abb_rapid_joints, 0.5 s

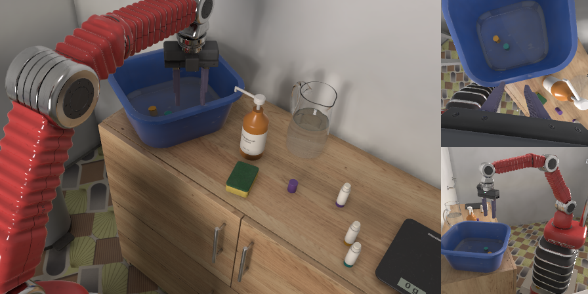R joints 37 30 70 1 80 -37, 532 -380 197, 2 0 -100, 0 -100 0, 54. Camera -373 -304 931, 70 -13 -71, -12 -99 6
MoveAbsJ [36.9,29.7,69.5,0.8,80.3,-36.9], vmax, fine, tool0;
g_MoveTo 53.8;

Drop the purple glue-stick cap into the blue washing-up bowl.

MoveAbsJ [47.9,30.2,69.7,0.3,79.7,-47.9], vmax, fine, tool0;
